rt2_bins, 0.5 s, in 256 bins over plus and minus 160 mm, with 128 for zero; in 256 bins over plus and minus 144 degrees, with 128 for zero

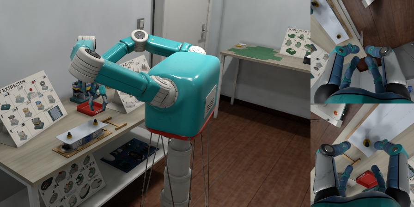R 451 50 178, 2 -1 -100, 98 -21 2, 64, tips 0 -39 124, 39 0 123, 0 39 123, -39 0 123. L 351 269 358, 0 0 -100, -99 -13 0, 21, tips 0 17 123, 17 0 123, 0 -17 124, -17 0 123. Base. Camera -412 1365 912, 35 -84 -41, -92 -40 4

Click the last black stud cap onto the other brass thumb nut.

0 100 125 162 128 128 128 125 128 128 128 128 128 128 128 128 128 128 128 128 128 128 128 128 128 128 213 128 128 128 128 128 128 128 128 128 128 128 128 128 128 128
